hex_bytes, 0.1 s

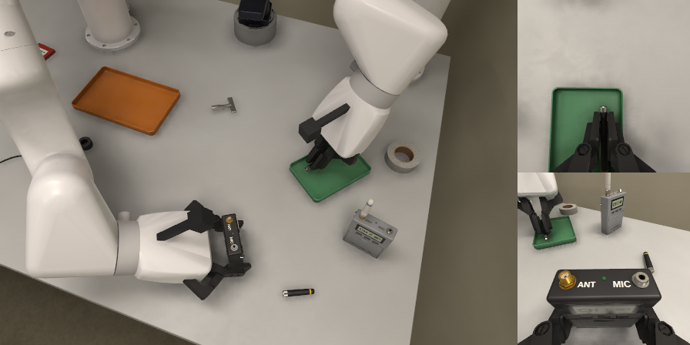R -32 586 219, 90 41 17, 18 0 -98, 64. L 122 580 391, -39 90 -19, -53 -5 84, 8. Camera 617, 1 85 52, 100 -2 0

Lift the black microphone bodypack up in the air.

8008007FF80080080062384980877B8027E581EFFF
